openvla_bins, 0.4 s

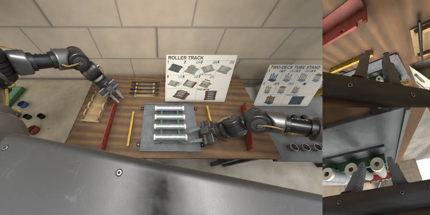R 163 157 610, -70 37 60, -1 84 -54, 44. L -257 -55 701, 40 58 71, 65 -73 23, 26. Base. Head 10 57. Camera 663, 0 -54 -84

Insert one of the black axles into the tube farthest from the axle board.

128 128 128 128 128 128 102 141 101 147 108 121 74 60 128 128 128 128 128
